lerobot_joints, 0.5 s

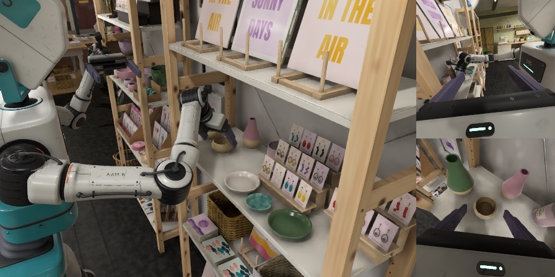R joints 78 21 -64 84 -121 77 26, 644 -25 53, 52 31 -80, 51 -86 0, 110. L joints 41 45 9 112 -51 87 -25, 365 170 285, 3 -99 -14, -100 -4 3, 128. Torso joints 382. Camera 132 -917 582, 41 79 -45, 88 -47 -2
{"right_j1.pos": 78.0, "right_j2.pos": 20.7, "right_j3.pos": -63.6, "right_j4.pos": 83.6, "right_j5.pos": -120.8, "right_j6.pos": 76.6, "right_j7.pos": 26.2, "right_grip.pos": 86, "left_j1.pos": 41.2, "left_j2.pos": 44.8, "left_j3.pos": 8.6, "left_j4.pos": 112.1, "left_j5.pos": -50.6, "left_j6.pos": 86.7, "left_j7.pos": -24.6, "left_grip.pos": 100, "t1.pos": 382.1}

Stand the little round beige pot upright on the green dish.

{"right_j1.pos": 77.4, "right_j2.pos": 17.0, "right_j3.pos": -64.8, "right_j4.pos": 76.7, "right_j5.pos": -122.2, "right_j6.pos": 72.9, "right_j7.pos": 23.8, "right_grip.pos": 86, "left_j1.pos": 41.2, "left_j2.pos": 44.8, "left_j3.pos": 8.7, "left_j4.pos": 112.1, "left_j5.pos": -50.6, "left_j6.pos": 86.8, "left_j7.pos": -24.6, "left_grip.pos": 100, "t1.pos": 382.1}
